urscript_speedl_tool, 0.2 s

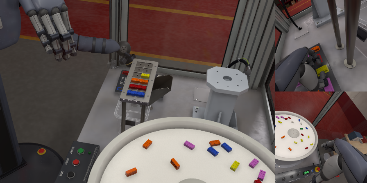R -153 341 587, 0 100 0, 68 0 -73, 96, tips 15 -12 123, 21 106 124, 4 106 125, -13 107 122, -28 104 102. L 66 978 1236, -6 97 -24, -99 -2 16, 12, tips 18 -28 106, 18 -64 107, 7 -45 63, -10 -43 56, -22 -42 51. Base. Camera 1721, 4 62 78, 100 -6 0

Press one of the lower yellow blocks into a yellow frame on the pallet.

speedl(in_tool([0.000, 0.000, 0.000, 0.00, 0.00, 0.00]), a=5) # right
rq_move(0) # right
set_thumb([0.000, 0.000, 0.000]) # right
set_index([0.000, 0.000, 0.000]) # right
set_middle([0.000, 0.000, 0.000]) # right
set_ring([0.000, 0.000, 0.000]) # right
set_little([0.000, 0.000, 0.000]) # right
speedl(in_tool([-0.002, 0.006, -0.021, 0.05, -0.01, 0.01]), a=5) # left
rq_move(225) # left
set_thumb([0.000, 0.000, 0.000]) # left
set_index([-0.002, -0.005, 0.000]) # left
set_middle([0.000, 0.005, 0.035]) # left
set_ring([0.001, 0.006, 0.021]) # left
set_little([-0.003, 0.003, 0.013]) # left
set_base([0.000, 0.000, 0.00])
